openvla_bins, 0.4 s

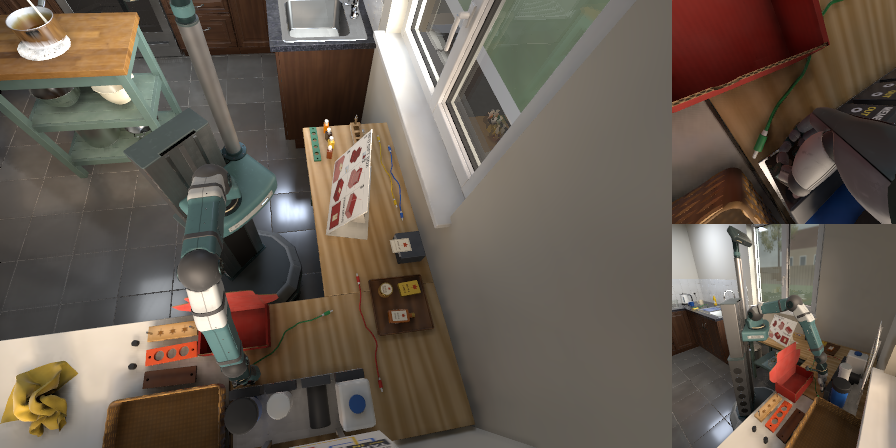R -340 570 1076, -54 73 42, 70 12 70, 0, tips 17 40 107, 19 52 108, 6 43 74. Base. Camera 2037, 6 -44 -89

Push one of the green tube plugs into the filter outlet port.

127 111 136 109 167 164 21 128 119 130 126 138 128 128 128 128 128 128 128
